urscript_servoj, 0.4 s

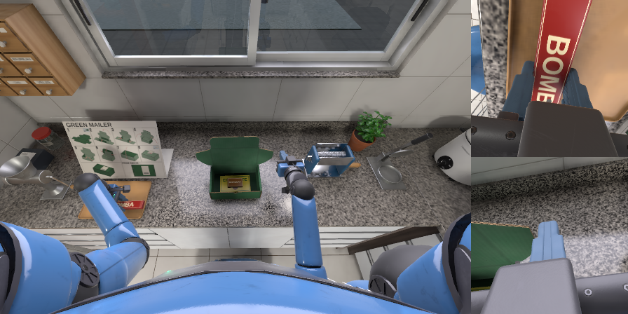R joints 2 -13 119 10 -38 -9, 556 -211 203, 92 7 -37, 7 -100 -1, 0. L joints 44 14 84 2 -100 48, 399 510 40, 0 -5 -100, 100 2 0, 35. Torso joints 836. Base. Head -1 56. Camera 102 0 850, 57 -1 -82, -1 -100 0
servoj([0.0400, -0.2302, 2.0712, 0.1735, -0.6631, -0.1638]) # right
rq_move(255) # right
servoj([0.7626, 0.2373, 1.4742, 0.0364, -1.7435, 0.8304]) # left
rq_move(160) # left
set_torso([0.836])
set_base([0.000, 0.000, 0.0000])
set_head([-0.0140, 0.9688])

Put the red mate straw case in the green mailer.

servoj([0.0419, -0.2295, 2.0700, 0.1764, -0.6632, -0.1664]) # right
servoj([0.6742, 0.1682, 1.7819, 0.0441, -1.9200, 0.9273]) # left
rq_move(253) # left
set_base([0.000, 0.000, -0.0001])
